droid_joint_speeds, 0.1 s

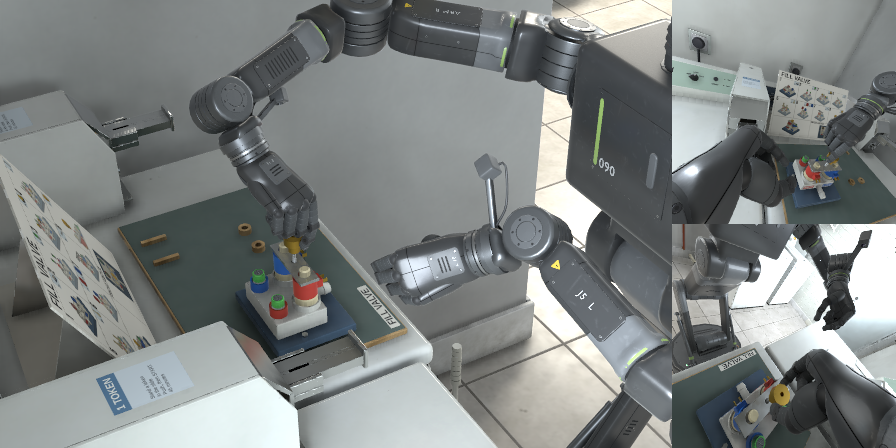R joints 102 41 -106 68 138 -86 -92, 492 -221 161, 0 0 -100, -43 90 0, 14, tips 16 27 124, 16 66 125, 7 45 63, -10 43 56, -22 42 51. L joints 68 37 -69 127 36 -60 116, 430 -42 214, 7 -81 -58, -100 -8 0, 6, tips 15 -31 124, 15 -63 126, 6 -43 74, -10 -40 66, -21 -39 59. Torso joints 374. Base. Camera 1008 991 1141, -35 -73 -59, -89 46 -3

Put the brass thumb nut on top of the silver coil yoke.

[-0.08, 0.00, 0.01, 0.00, -0.03, 0.05, -0.04, 1.00, 0.000, 0.000, 0.000, 0.000, 0.000, 0.000, 0.000, 0.000, 0.000, 0.000, 0.000, 0.000, 0.000, 0.000, 0.000, 0.00, 0.00, 0.00, 0.00, 0.00, 0.00, 0.00, 0.93, 0.000, 0.000, 0.000, 0.000, 0.000, 0.000, 0.000, 0.000, 0.000, 0.000, 0.000, 0.000, 0.000, 0.000, 0.000, 0.000, 0.000, 0.000, 0.00]
